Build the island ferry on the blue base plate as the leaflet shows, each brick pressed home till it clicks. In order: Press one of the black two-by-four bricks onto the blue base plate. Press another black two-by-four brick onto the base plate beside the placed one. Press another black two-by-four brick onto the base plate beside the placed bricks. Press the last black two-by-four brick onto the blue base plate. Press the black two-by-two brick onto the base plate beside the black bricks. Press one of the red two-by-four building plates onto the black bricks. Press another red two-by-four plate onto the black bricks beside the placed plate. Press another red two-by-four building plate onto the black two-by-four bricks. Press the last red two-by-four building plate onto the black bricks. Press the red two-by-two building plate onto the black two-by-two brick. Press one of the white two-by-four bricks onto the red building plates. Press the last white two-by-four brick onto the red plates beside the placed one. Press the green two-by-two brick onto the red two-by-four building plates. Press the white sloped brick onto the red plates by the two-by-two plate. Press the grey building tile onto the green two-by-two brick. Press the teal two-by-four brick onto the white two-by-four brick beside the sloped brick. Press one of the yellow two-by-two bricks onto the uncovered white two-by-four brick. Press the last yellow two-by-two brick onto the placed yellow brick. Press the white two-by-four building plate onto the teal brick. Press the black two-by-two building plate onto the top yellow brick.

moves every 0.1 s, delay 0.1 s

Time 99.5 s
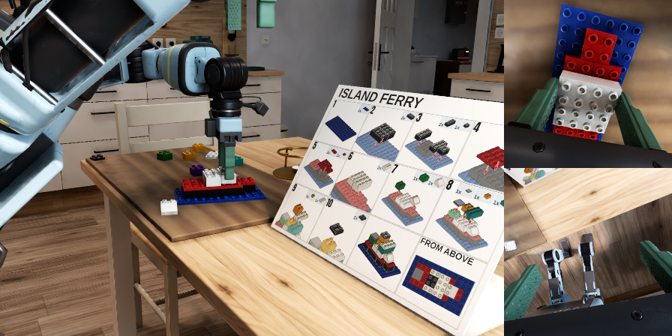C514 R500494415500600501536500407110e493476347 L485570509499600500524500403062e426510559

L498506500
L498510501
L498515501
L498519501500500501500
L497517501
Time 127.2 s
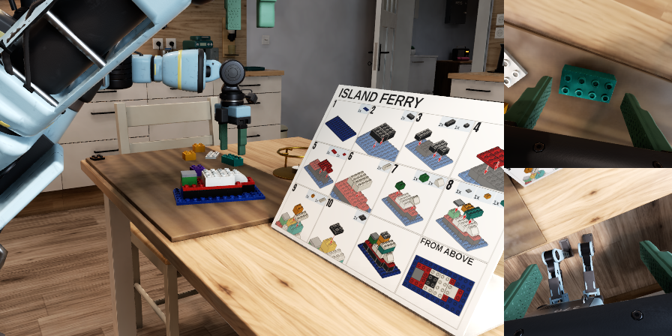C514 R500494415500600501536500407110e493476347 L485575583500600500560500420078e409516568

L500515500
L500510500
hold
hold
hold
L500500500500500500473
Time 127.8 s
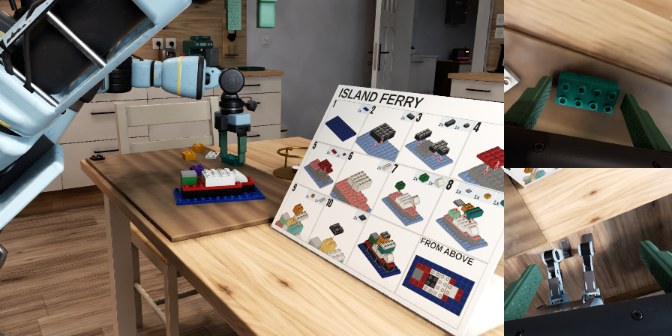C514 R500494415500600501536500407110e493476347 L485579583501600500560500420078e409518568

hold
hold
hold
L500496494
L499488483500501500500
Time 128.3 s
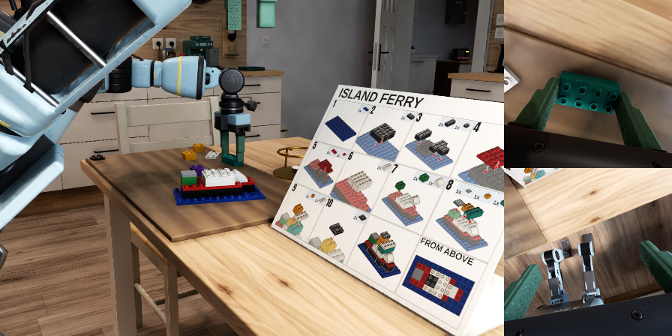C514 R500494415500600501536500407110e493476347 L485578582501600500560500420062e409517568

L499482468500504500500
L498481453500506501500e498489500
L498482442500508501500e500489499
L498482436500510500500e505489497
L497483433499511501500e511491495
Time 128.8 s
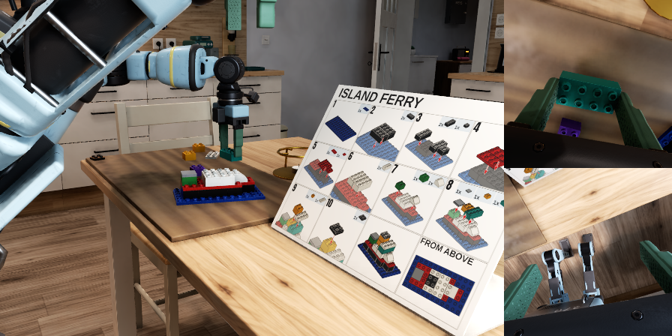C514 R500494415500600501536500407110e493476347 L485569557501600501550500414062e408512568

L498483432499511501500e515489492
L498485432500511501500e519489490
L498485433500511500500e523488487
L498488438499510500500e525489485
L498492447499509500500
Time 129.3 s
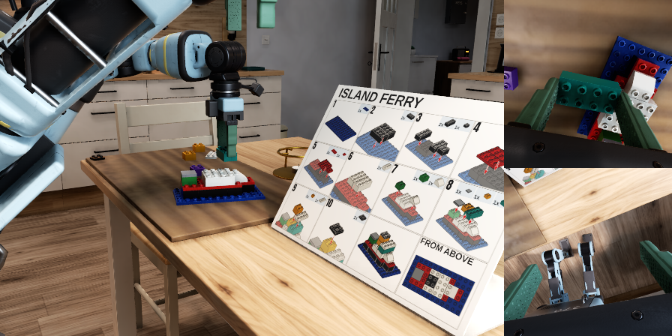C514 R500494415500600501536500407110e493476347 L485560521500600501532501405062e419506562

L499499460499507501500
L499508475500505501500
L500510489
hold
L500501500
